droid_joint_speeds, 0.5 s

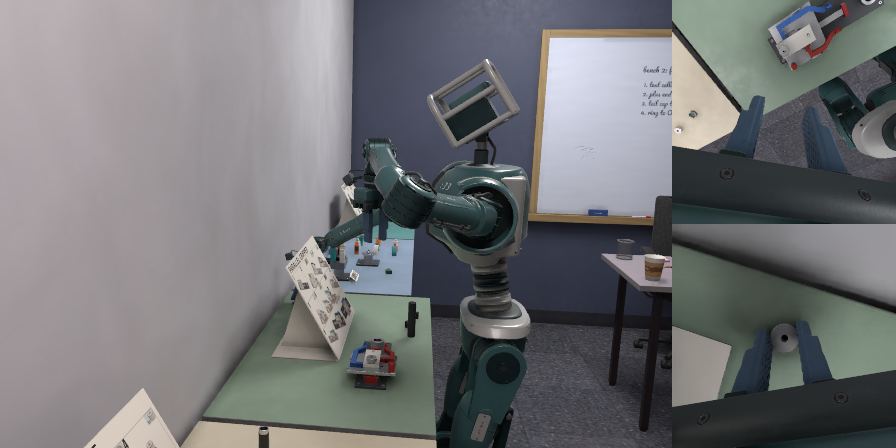R joints 67 46 -97 50 -73 39 -34, 601 -394 22, 37 19 -91, 49 -87 1, 24. L joints 111 58 -79 132 -62 103 -146, 294 202 387, 0 0 -100, -70 -71 0, 36. Torso joints 495. Base. Camera 220 1674 703, 11 -98 -19, -99 -12 1

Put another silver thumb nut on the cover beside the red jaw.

[0.20, 0.38, -0.08, 0.53, -0.17, 0.06, 0.24, 1.00, 0.00, 0.00, 0.00, 0.00, 0.00, 0.00, 0.00, 0.67, 0.000, 0.000, 0.000, 0.000]
